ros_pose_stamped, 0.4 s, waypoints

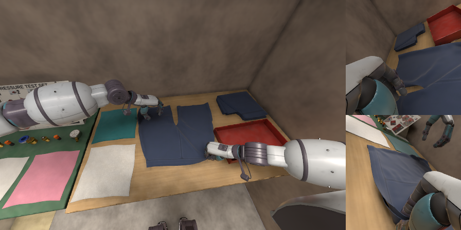R 381 -234 31, 10 13 -99, 63 76 16, 0, tips 21 46 154, 25 66 155, 9 56 79. L 609 51 167, 4 -8 -100, -42 90 -9, 47, tips 21 -24 153, 30 -92 155, 6 -92 154. Base. Camera 157 -8 695, 64 -7 -77, -12 -99 0
right_pose: {position: {x: 0.3806, y: -0.2341, z: 0.0310}, orientation: {x: 0.341, y: 0.937, z: 0.077, w: 0.026}}
right_gripper: {position: 0.0000}
right_thumb: {thumb_x: 0.0214, thumb_y: 0.0463, thumb_z: 0.1537}
right_index: {index_x: 0.0248, index_y: 0.0657, index_z: 0.1554}
right_middle: {middle_x: 0.0086, middle_y: 0.0558, middle_z: 0.0786}
left_pose: {position: {x: 0.6091, y: 0.0510, z: 0.1672}, orientation: {x: -0.215, y: 0.976, z: -0.044, w: 0.012}}
left_gripper: {position: 0.0475}
left_thumb: {thumb_x: 0.0212, thumb_y: -0.0243, thumb_z: 0.1533}
left_index: {index_x: 0.0300, index_y: -0.0922, index_z: 0.1547}
left_middle: {middle_x: 0.0058, middle_y: -0.0922, middle_z: 0.1544}
base: {forward: 0.0000, left: 0.0000, turn_left: 0.000}

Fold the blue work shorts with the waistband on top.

right_pose: {position: {x: 0.3809, y: -0.2348, z: 0.0306}, orientation: {x: 0.340, y: 0.937, z: 0.078, w: 0.026}}
right_thumb: {thumb_x: 0.0251, thumb_y: 0.0787, thumb_z: 0.1399}
right_index: {index_x: 0.0316, index_y: 0.0327, index_z: 0.1397}
right_middle: {middle_x: 0.0087, middle_y: 0.0549, middle_z: 0.0794}
left_pose: {position: {x: 0.6440, y: -0.0288, z: 0.1661}, orientation: {x: -0.203, y: 0.978, z: -0.036, w: 0.009}}
left_gripper: {position: 0.0519}
left_thumb: {thumb_x: 0.0212, thumb_y: -0.0217, thumb_z: 0.1533}
left_index: {index_x: 0.0300, index_y: -0.0941, index_z: 0.1547}
left_middle: {middle_x: 0.0058, middle_y: -0.0941, middle_z: 0.1544}
base: {forward: 0.0002, left: 0.0000, turn_left: 0.000}
